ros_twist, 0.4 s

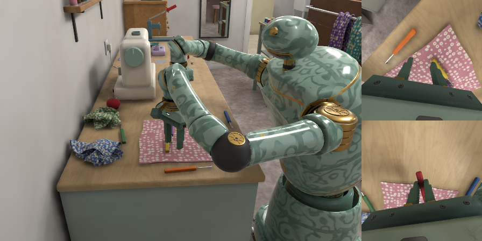R 553 -226 213, -1 0 -100, -94 -34 1, 13. L 589 98 199, 1 0 -100, 62 -79 0, 45. Base. Camera 622 902 686, -6 -89 -46, -100 7 0

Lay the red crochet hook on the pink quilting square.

right_twist: {linear: {x: 0.018, y: 0.151, z: -0.011}, angular: {x: 0.00, y: 0.00, z: -0.46}}
right_gripper: {position: 0.009}
left_twist: {linear: {x: -0.001, y: 0.069, z: -0.011}, angular: {x: -0.01, y: 0.00, z: -0.69}}
left_gripper: {position: 0.045}
cmd_vel: {linear: {x: 0.000, y: 0.000}, angular: {z: 0.000}}
